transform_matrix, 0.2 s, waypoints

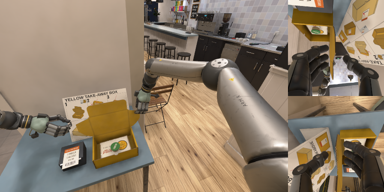R 709 -210 233, 14 29 -95, -99 7 -12, 35, tips 0 -27 144, 23 26 146, 0 26 146, -23 26 146. L 720 191 231, 12 -83 -55, 99 8 9, 33, tips 0 26 145, 23 -25 146, 0 -25 146, -23 -25 146. Base. Camera 137 -31 733, 77 -29 -56, -35 -94 0
right matrix: -0.032 -0.990 0.136 0.709 -0.955 0.071 0.288 -0.210 -0.295 -0.120 -0.948 0.233; gripper: 0.035; thumb: 0.000 -0.027 0.144; index: 0.023 0.026 0.146; middle: 0.000 0.026 0.146; ring: -0.023 0.026 0.146
left matrix: 0.026 0.993 0.117 0.720 0.555 0.083 -0.828 0.191 -0.832 0.087 -0.548 0.231; gripper: 0.033; thumb: 0.000 0.026 0.145; index: 0.023 -0.025 0.146; middle: 0.000 -0.025 0.146; ring: -0.023 -0.025 0.146
base: 0.000 0.000 0.000

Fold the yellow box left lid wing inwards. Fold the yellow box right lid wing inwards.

right matrix: -0.033 -0.990 0.137 0.709 -0.955 0.071 0.289 -0.205 -0.295 -0.122 -0.948 0.215; gripper: 0.028; thumb: 0.000 -0.024 0.145; index: 0.023 0.022 0.147; middle: 0.000 0.022 0.147; ring: -0.023 0.022 0.147
left matrix: 0.025 0.992 0.121 0.720 0.534 0.089 -0.841 0.175 -0.845 0.086 -0.528 0.221; gripper: 0.021; thumb: 0.000 0.016 0.142; index: 0.023 -0.020 0.145; middle: 0.000 -0.020 0.145; ring: -0.023 -0.020 0.145
